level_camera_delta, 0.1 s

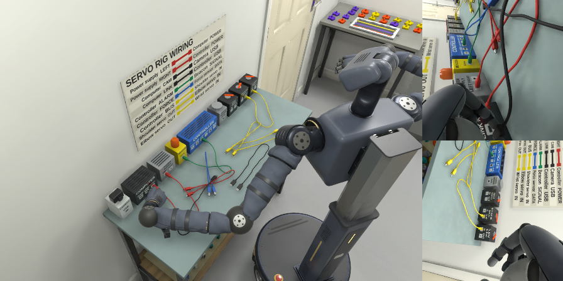R 644 900 1317, -19 75 63, -95 2 -30, 9, tips 15 30 124, 15 64 126, 6 43 74, -10 40 66, -21 38 59. L -248 1122 704, -55 73 41, -60 -1 -80, 5, tips 14 -32 124, 16 -59 125, 7 -45 62, -10 -43 56, -22 -42 51. Base. Camera 1172, 0 73 68, 100 0 0

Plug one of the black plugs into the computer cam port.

R500500500500500500501t500500500i500500500m500500500r500500500l500500500 L491504504500500500495t501487496i502513495m500500500r500500500l500500500 B500500500
